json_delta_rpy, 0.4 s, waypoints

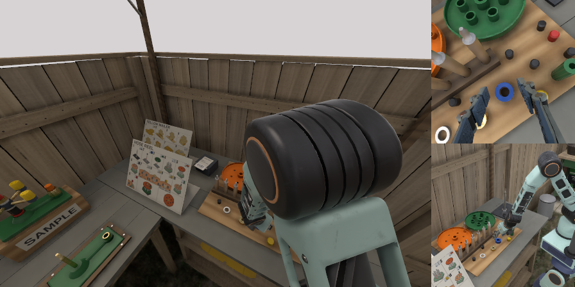R 380 243 72, 50 -6 -87, -14 -99 -1, 58. Base. Camera -12 191 727, 64 52 -57, 63 -77 0

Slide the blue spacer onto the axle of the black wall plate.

{"arm": {"position": {"x": 0.5, "y": 2.3, "z": -34.4}, "rotation": {"roll": 0.0, "pitch": 0.0, "yaw": -0.5}}, "base": {"forward": 0.2, "left": 0.0, "turn_left": 0.0}}
